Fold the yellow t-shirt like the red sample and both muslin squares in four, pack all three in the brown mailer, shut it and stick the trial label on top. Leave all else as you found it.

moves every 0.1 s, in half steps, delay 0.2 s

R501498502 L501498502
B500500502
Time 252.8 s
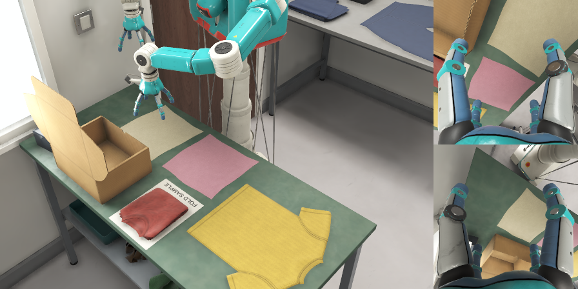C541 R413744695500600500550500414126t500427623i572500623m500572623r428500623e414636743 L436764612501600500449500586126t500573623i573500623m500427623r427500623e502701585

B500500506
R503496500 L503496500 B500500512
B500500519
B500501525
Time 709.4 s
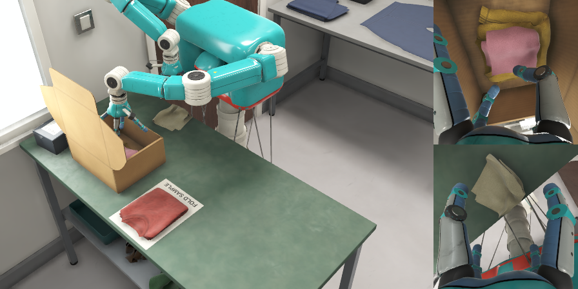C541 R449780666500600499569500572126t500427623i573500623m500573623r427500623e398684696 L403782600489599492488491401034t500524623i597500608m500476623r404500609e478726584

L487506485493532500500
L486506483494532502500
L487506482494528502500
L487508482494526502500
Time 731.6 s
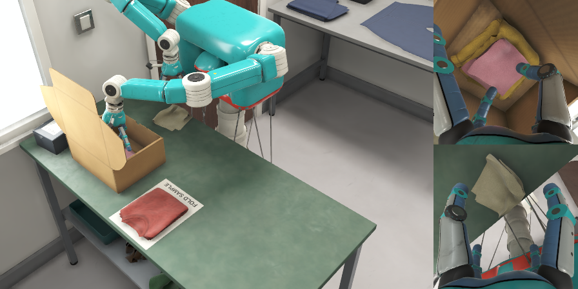C541 R449780667500600499569500572126t500427623i573500623m500573623r427500623e398684696 L398784591482597486433478430045t500529623i596500609m500471623r406500611e478727583

L521476502505500497500
L508490501
hold
hold
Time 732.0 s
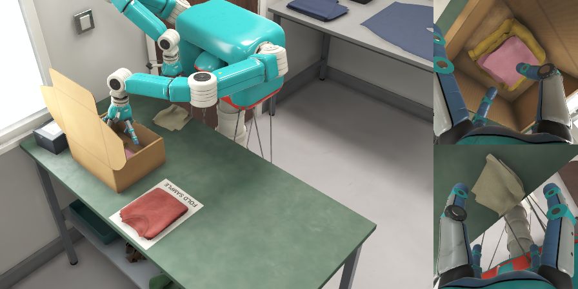C541 R449780666500600499569500572126t500427623i573500623m500573623r427500623e398684696 L405777591485598490432483429045t500529623i596500609m500471623r406500611e482723577

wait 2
Ri501500500r499500499
Ri508500497r493500497
Ri514500493r488500494
Ri513500493r480500487
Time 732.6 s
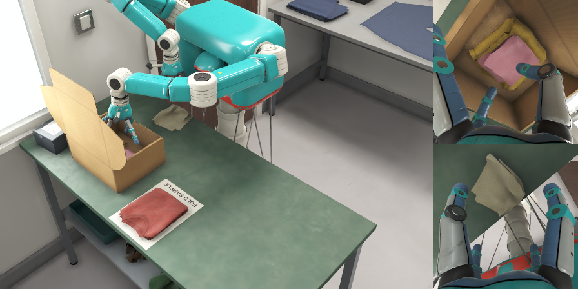C541 R449780666500600499569500572126t500427623i573500623m500573623r427500623e398684696 L405777591486598490432483429045t500529623i596500609m500471623r406500611e482723577

Ri516500489r484500489
Ri513500490r487500491
Ri508500493
Ri504500496
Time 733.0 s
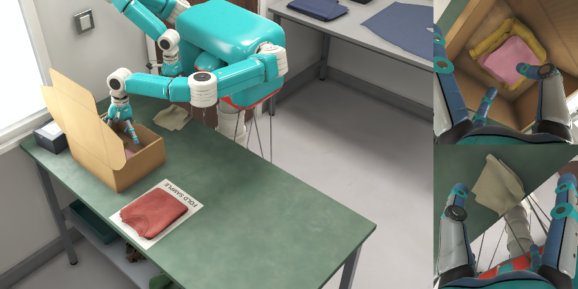C541 R449780666500600499569500572126t500427623i590500614m500573623r408500612e398684696 L405778591486598490432483429045t500529623i596500609m500471623r406500611e482723577

hold
Rt500508499m500491500 L506494501500502500500
R504502502t500512499m500487500 L514490500499504498500
R504504502m500488500 L523488498500506497500
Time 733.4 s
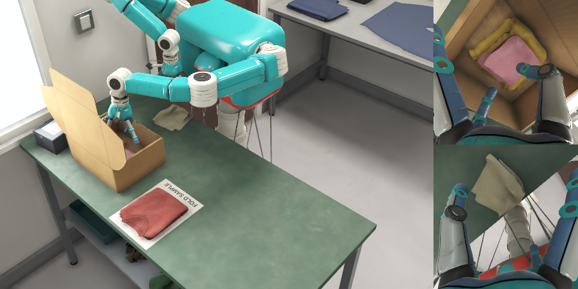C541 R449780666500600499569500572126t500428624i596500609m500572623r405500610e398684696 L405777591486598490432483429045t500529623i596500609m500471623r406500611e482723577

R505506504t500509500m500489500 L529486496500508497500
R505508504t500507500m500489500 L534484496500510497500
R507508503t500506500m500488500 L537482496499512496500
R507508503t500506500m500489500 L541482496499512496500
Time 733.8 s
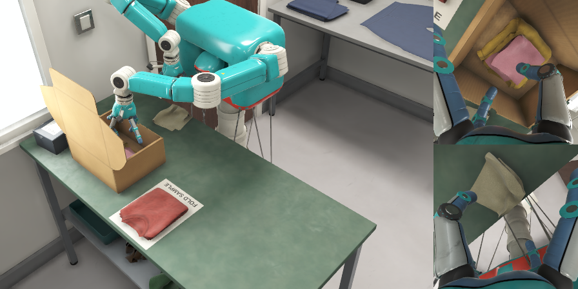C541 R450781667500600499569500572103t500441623i596500608m500557623r405500610e398684694 L410775591487599491428484433045t500529623i596500609m500471623r406500611e485722574

R505510504t500506500m500488500 L545480495501512494500
R507512503t500507500m500488500 L550480494501514494500
R508512504t500508500m500488500 L550482494501514494500
R508512504t500508500m500488500 L554482494501514494500
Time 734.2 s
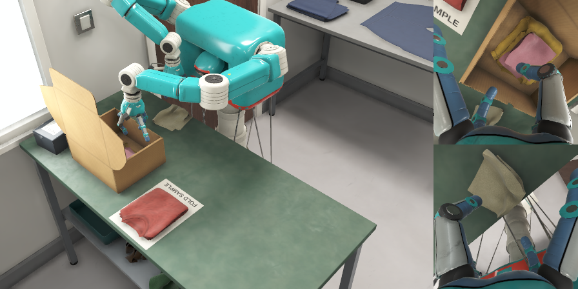C541 R451784667500600499569500572082t500449623i596500608m500544623r405500610e398686692 L419772589490599492421487440045t500529623i596500609m500471623r406500611e491720568

R508512504t500508500m500488500 L556482492501516494500
R508514504t500511500m500488500 L559484493500518493500
R508514504t500512500m500494500 L560486492500518493500
R508514504t500512500m500495500 L560488492501516494500
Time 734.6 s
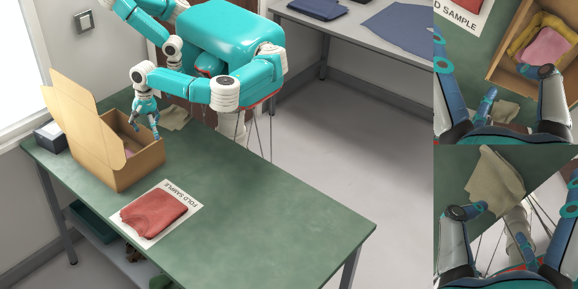C541 R452787668500600499569500572058t500458623i596500608m500530623r405500610e399688689 L431768588493600494414491450045t500529623i596500609m500471623r406500611e500717562

R508514504t500512500 L563490492502516496500
R508516504t500507498i500500501m500486495r499500499e507510483 L563492492502518496500
R508516504501500502500t500502500m500499500 L561492493502518496500
R505514504t500506498i499500501m500491497 L560492492502518496500
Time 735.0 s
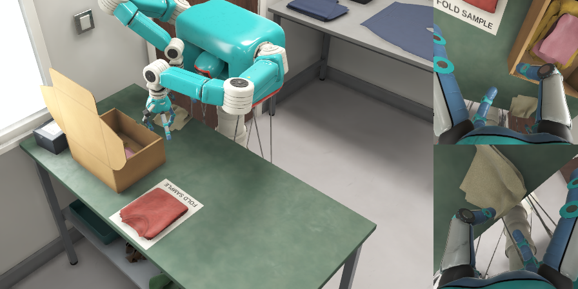C541 R454791669500600499569500572038t500473623i596500608m500524623r405500610e400691685 L445767586495600495408494461045t500529623i596500609m500471623r406500611e510716556

R505514504500500500500t500502501i499500500m500506502r498500498 L560492492500518497500
R505514504t500501501i500500499 L559494493500518497500
R507512503i501500499 L556494492500516497500
R507512503i501500500r497500497 L556494492503516498500
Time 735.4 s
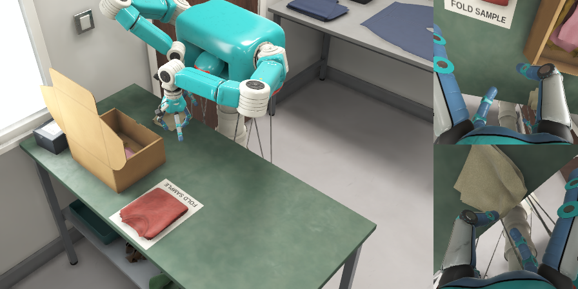C541 R455795669500600500569500572028t500477622i595500609m500519622r406500610e401694682 L458766584497600497403496474045t500529623i596500609m500471623r406500611e521715551

R505512504i501500500m500501500 L551494493503516498500
R505512504 L547496494500514497500
R505510504 L543496494500512497500
R504508502r498500498 L541496496500512497500
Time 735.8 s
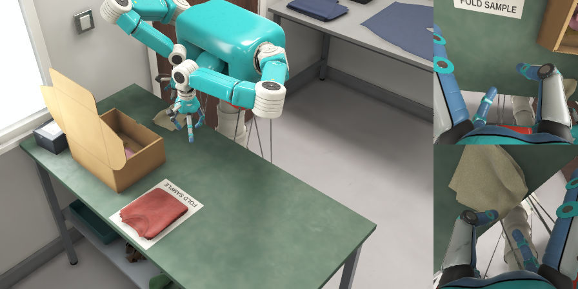C541 R456798670500600500569500572034t500476623i597500608m500524623r406500610e401697679 L469765582498600499401498486045t500529623i596500609m500471623r406500611e532715549

R504508502 L538496495502510499500
R504506502 L534498496502508499500
R504506502 L528498498500508497500
L519498499
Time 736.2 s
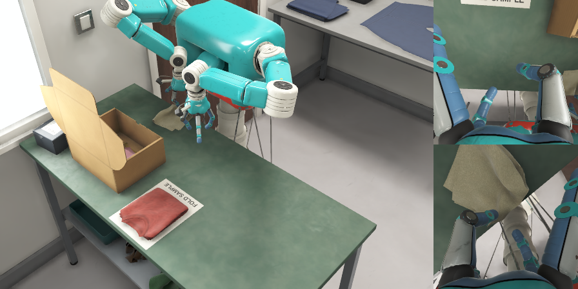C541 R457801670500600500569500572034t500476623i597500608m500524623r406500611e402700677 L478765581499600500400499494045t500529623i596500609m500471623r406500611e541714548

L509496499500502500500
hold
L501498502
hold
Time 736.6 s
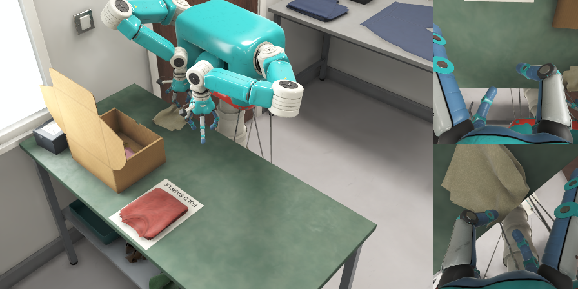C541 R457802670500600500569500572034t500476623i597500608m500524623r406500611e402701677 L481765581500600500400500498045t500529623i596500609m500471623r406500611e545714548

R501502502
R501506502498500501500e507504493
R501512502
R502516503497500502500
R502520503495500503500
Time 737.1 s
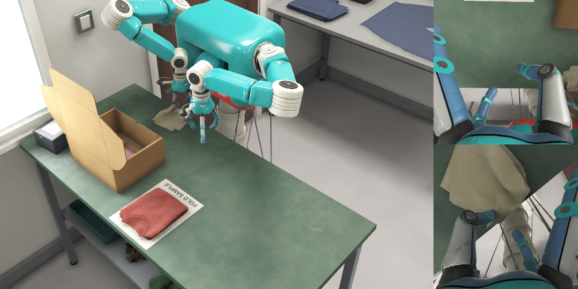C541 R457803670499600499569501572034t500476623i597500608m500524623r406500611e402702676 L481765581500600500400500498045t500529623i596500609m500471623r406500611e545714548

R502522506
R502524506498500504500
R502522503496500505500
R504518502e510522486
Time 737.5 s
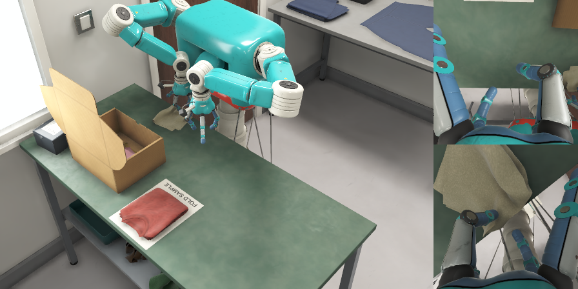C541 R457808671498600497569504572034t500476623i597500608m500524623r406500611e402707673 L481765581500600500400500498045t500529623i596500609m500471623r406500611e545714548

R502514503497500502500
R500508503
hold
hold
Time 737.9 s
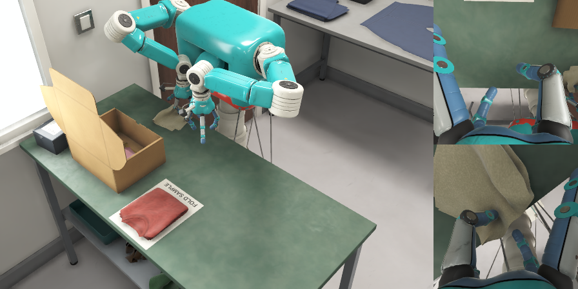C541 R457812672495600495569507572034t500476623i597500608m500524623r406500611e404712671 L481765581500600500400500498045t500529623i596500609m500471623r406500611e545714548

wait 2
R501500502
R501502502
hold
R500500500
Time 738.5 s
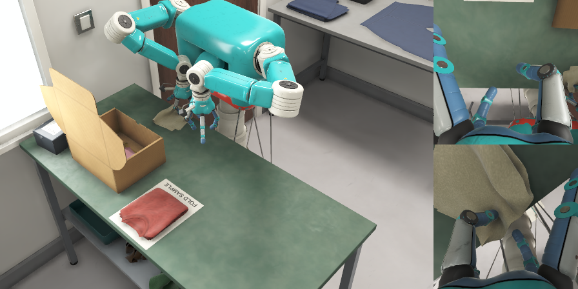C541 R457813672495600495569507572034t500476623i597500608m500524623r406500611e404713671 L481765581500600500400500498045t500529623i596500609m500471623r406500611e545714548

R502502499
hold
R501500502
hold
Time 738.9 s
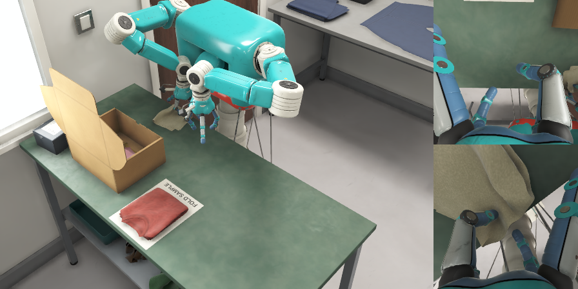C541 R457813671495600495569507572034t500476623i597500608m500524623r406500611e404714670 L481765581500600500400500498045t500529623i596500609m500471623r406500611e545714548

hold
R500498500
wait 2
R500498500t500505500m500495500
R498498497502502499500
R495498496t500505500m500495500
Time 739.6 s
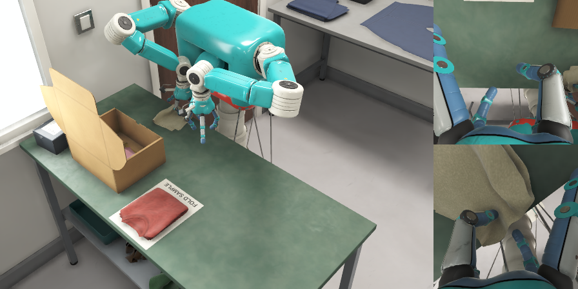C541 R457814671495600495569507572034t500476623i597500608m500524623r406500611e404714670 L481765581500600500400500498045t500529623i596500609m500471623r406500611e545714548

R495498496t500505500m500495500
R497498495502500499500t500505500m500495500
R497498495t500505500m500495500
R495498496t500505500m500495500
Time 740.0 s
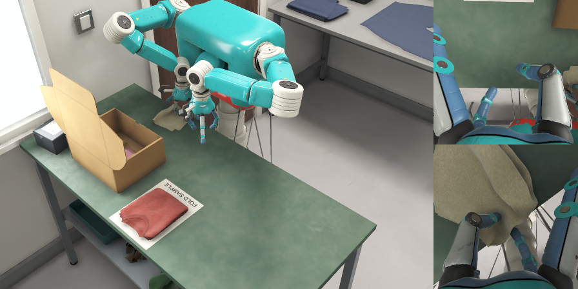C541 R456814670496600496569506572022t500483623i597500608m500518623r406500611e403714671 L481765581500600500400500498045t500529623i596500609m500471623r406500611e545714548

R495498496502500499500t500505500m500495500
R495498493t500505500m500495500
R495498493t500505500m500494500
R495500496502500499500t500505500m500494500
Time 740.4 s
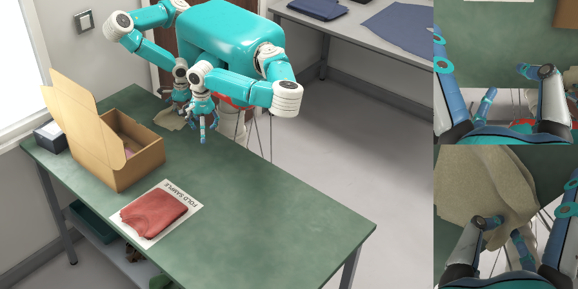C541 R455814669497600497569504572010t500489623i597500608m500513624r406500611e402713672 L481765581500600500400500498045t500529623i596500609m500471623r406500611e545714548

R495500496t500505499m500493499
R494500495500500497500t500506500m500496499
R494502495t500506499m500498498
R494502495t500503499m500495498
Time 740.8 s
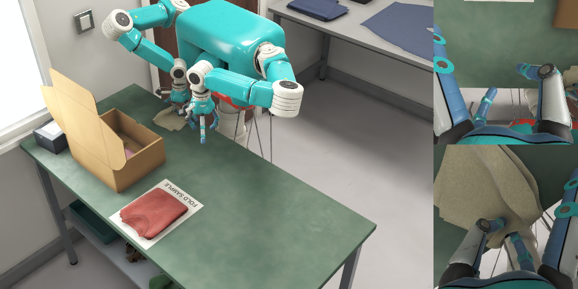C541 R454814668498600498569503572003t500493624i597500608m500510625r406500611e401712673 L481765581500600500400500498045t500529623i596500609m500471623r406500611e545714548

R494502495502500499500t500513491i498500501m500475486r499500499
R497500495t500523480i496500503m500460468r502500501
Rt500530471i495500504m500456453r504500503
R500500500i495500504r505500504
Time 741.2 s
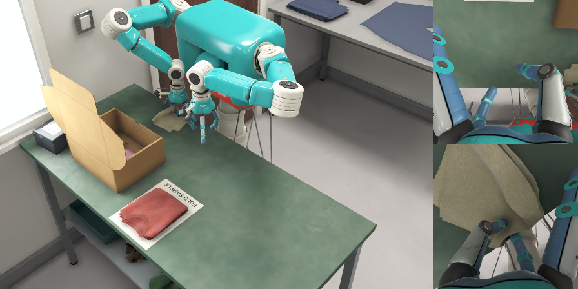C541 R453814667499600499569501572000t500496623i595500609m500509624r406500611e400711674 L481765581500600500400500498045t500529623i596500609m500471623r406500611e545714548

Ri495500504m500458454r504500503
Rt500530472i495500504r502500502
Ri494500504r502500501
R500502500i494500504
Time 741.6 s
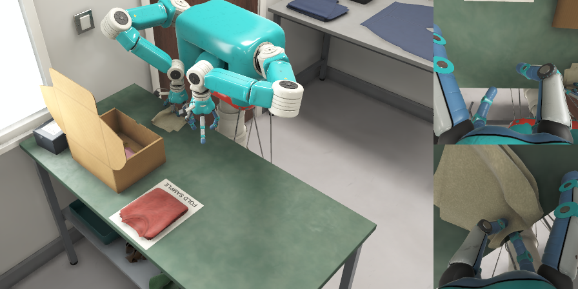C541 R453814667499600499569501572000t500496623i590500614m500508624r413500616e400711675 L481765581500600500400500498045t500529623i596500609m500471623r406500611e545714548

Ri494500504r501500501
Ri494500503m500458455r503500502
Ri494500503r504500502
Rr502500501
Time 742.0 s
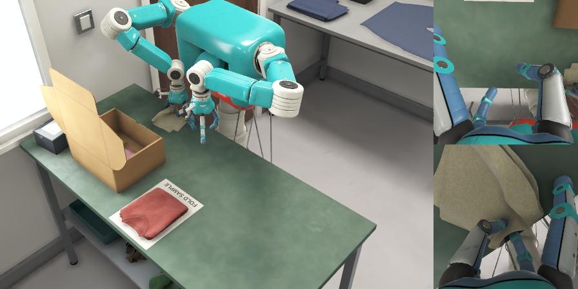C541 R453814667499600499569501572000t500496623i583500618m500508624r415500617e400711675 L481765581500600500400500498045t500529623i596500609m500471623r406500611e545714548

R500496500i495500502r501500500
R500486500r502500501
R499476498
R499470498502500499500r504500502
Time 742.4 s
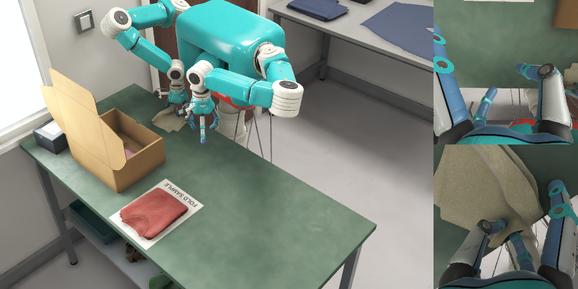C541 R452813667499600499569501572000t500496623i577500621m500508624r418500619e400711675 L481765581500600500400500498045t500529623i596500609m500471623r406500611e545714548

R499466498
R497460495e506458513
R495456493r502500501
R493454490501498502500
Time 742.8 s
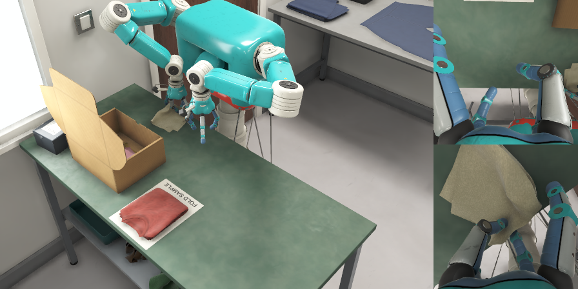C541 R452807666500600500570500572000t500496623i575500621m500508624r422500621e400705677 L481765581500600500400500498045t500529623i596500609m500471623r406500611e545714548

R489452488
R487450485r501500500
R486450483
R485452482r501500500
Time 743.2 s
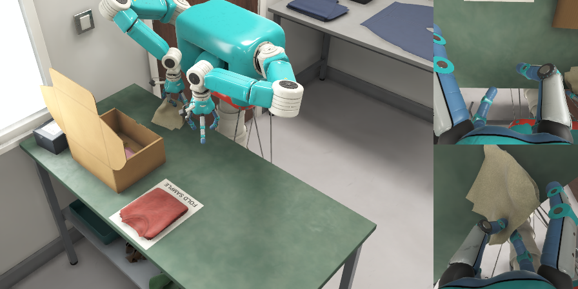C541 R450797663499600500569501572000t500496623i575500621m500508624r423500622e400695682 L481765581500600500400500498045t500529623i596500609m500471623r406500611e545714548

R484454477
R484456477
R483458475
R483462473
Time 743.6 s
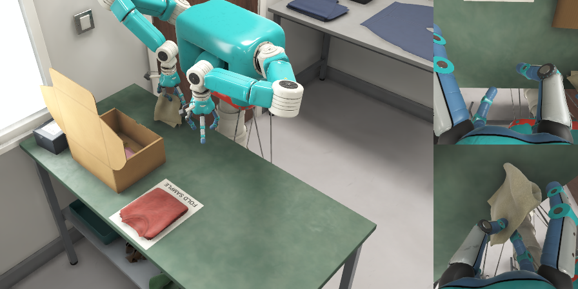C541 R446787659499600500569500572000t500496623i575500621m500508624r425500622e399688689 L481765581500600500400500498045t500529623i596500609m500471623r406500611e545714548

R482466471
R482468471
R484472474
R485476476
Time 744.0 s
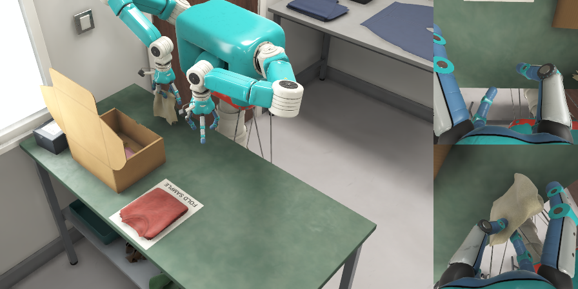C541 R442779653499600500569500572000t500496623i575500621m500508624r425500622e398686693 L481765581500600500400500498045t500529623i596500609m500471623r406500611e545714548

R488480479
R489484481e503496500
R494488487e504496499
Re502498499
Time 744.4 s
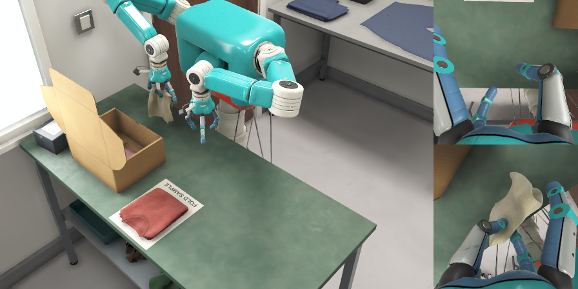C541 R439775647500600500569500572000t500496623i575500621m500508624r425500622e397685695 L481765581500600500400500498045t500529623i596500609m500471623r406500611e545714548

R500496500
hold
hold
hold
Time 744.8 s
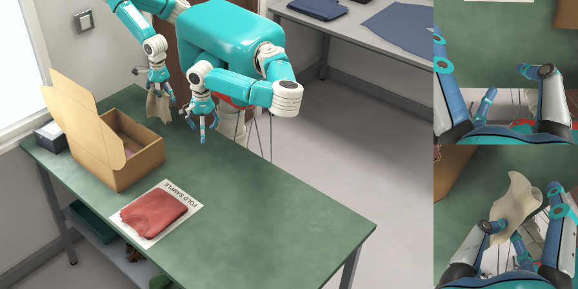C541 R438774646499600500569500573000t500496623i575500621m500508624r425500622e398685695 L481765581500600500400500498045t500529623i596500609m500471623r406500611e545714548

hold
hold
hold
hold
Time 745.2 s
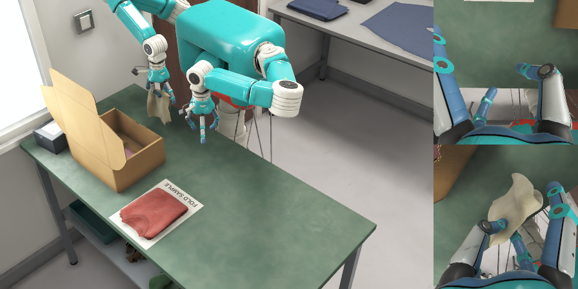C541 R438774646499600500569500573000t500496623i575500621m500508624r425500622e398685695 L481765581500600500400500498045t500529623i596500609m500471623r406500611e545714548

hold
hold
hold
hold
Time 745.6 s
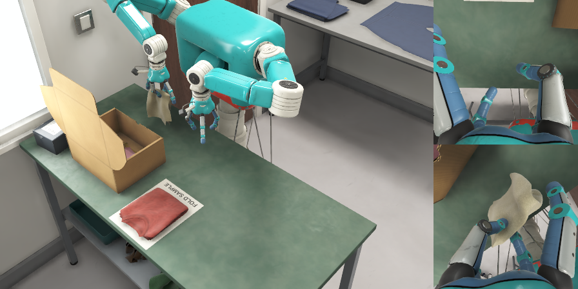C541 R438774646499600500569500573000t500496623i575500622m500508624r425500622e398685695 L481765581500600500400500498045t500529623i596500609m500471623r406500611e545714548

hold
hold
hold
hold
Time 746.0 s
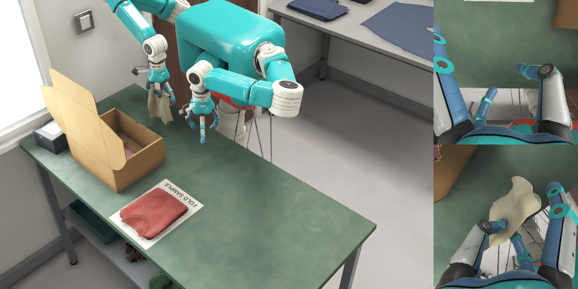C541 R438774646499600500569500573000t500496623i575500622m500508624r425500622e398685695 L481765581500600500400500498045t500529623i596500609m500471623r406500611e545714548

hold
hold
hold
hold
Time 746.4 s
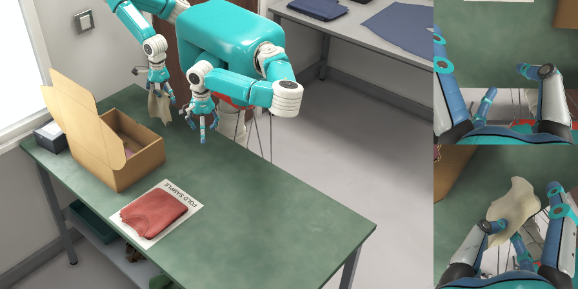C541 R438774646499600500569500572000t500496623i575500622m500508624r425500622e398685695 L481765581500600500400500498045t500529623i596500609m500471623r406500611e545714548

hold
hold
hold
hold
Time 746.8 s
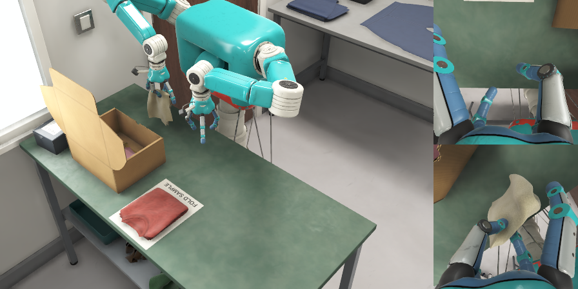C541 R438774646499600500569500573000t500496623i575500622m500508624r425500622e398685695 L481765581500600500400500498045t500529623i596500609m500471623r406500611e545714548

hold
hold
hold
hold
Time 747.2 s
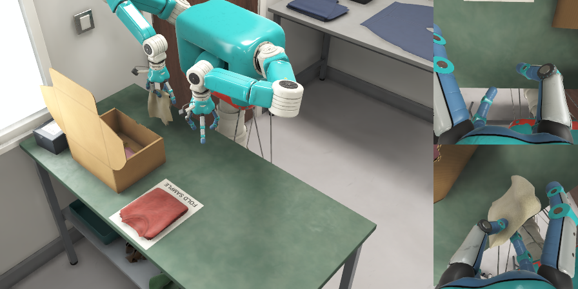C541 R438774646499600500569500573000t500496623i575500622m500508624r425500622e398685695 L481765581500600500400500498045t500529623i596500609m500471623r406500611e545714548

hold
R491500491
R481500479
R477502475
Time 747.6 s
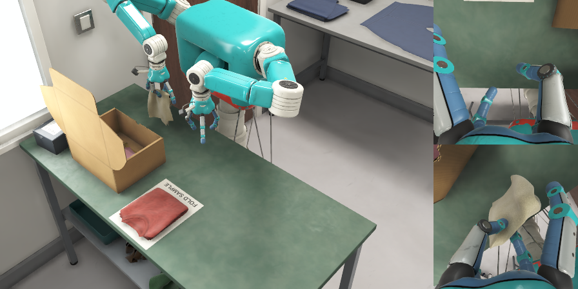C541 R438774646499600500569500573000t500496622i575500622m500508624r425500622e398685695 L481765581500600500400500498045t500529623i596500609m500471623r406500611e545714548

R476502473
R476502473500502500500
R473502472
R473504472
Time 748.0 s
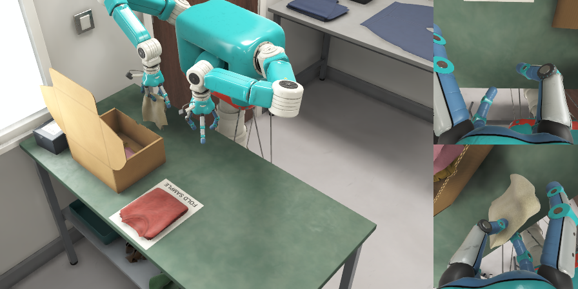C541 R433775640500600500569500572000t500496622i575500622m500508624r425500622e396688693 L481765581500600500400500498045t500529623i596500609m500471623r406500611e545714548

R474504470
R474504470
R474504470498500501500
R474506470
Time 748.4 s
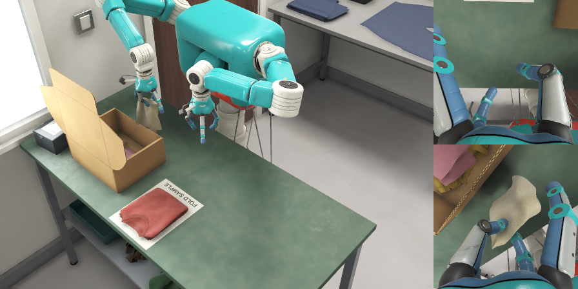C541 R427776633500600500569500572000t500496622i575500622m500508624r425500622e395691691 L481765581500600500400500498045t500529623i596500609m500471623r406500611e545714548

R473506468497500502500
R474508467
R474508467
R474508467497500502500
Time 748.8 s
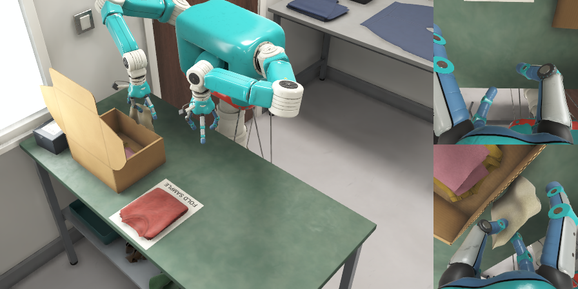C541 R420778626499600499569502572000t500496622i575500622m500508624r425500622e395695689 L481765581500600500400500498045t500529623i596500609m500471623r406500611e545714548

R475508468
R478510469498500504500
R479510471496500505500
R480512472495500503500
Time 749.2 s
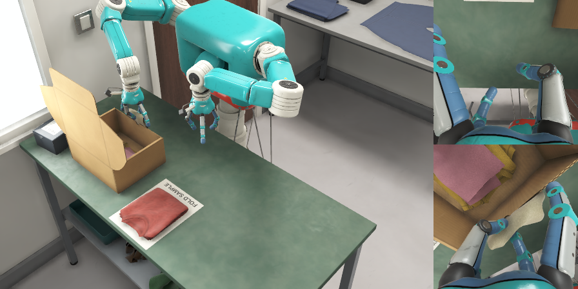C541 R415780619498600497569503572000t500496622i575500622m500508624r425500622e395699685 L481765581500600500400500498045t500529623i596500609m500471623r406500611e545714548

R480512472495500503500
R483512473496500505500
R483512473495500503500
R483512475495500503500
